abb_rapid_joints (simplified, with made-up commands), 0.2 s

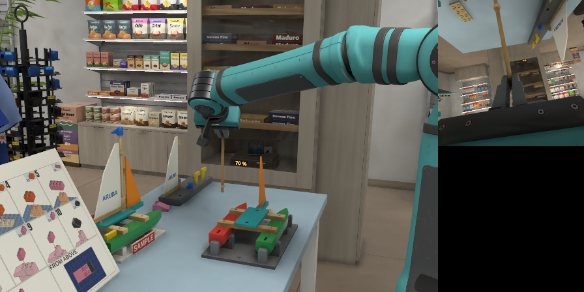R joints 32 -7 112 -58 56 85, 495 -457 1011, 0 -82 -57, 100 0 0, 6. Base. Camera 264 816 1258, 18 -96 -21, -98 -19 1
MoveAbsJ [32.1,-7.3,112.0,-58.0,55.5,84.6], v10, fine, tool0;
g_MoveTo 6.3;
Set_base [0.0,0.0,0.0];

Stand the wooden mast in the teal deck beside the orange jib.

MoveAbsJ [30.9,-14.5,117.4,-56.7,57.8,83.3], v400, fine, tool0;
g_MoveTo 0.0;
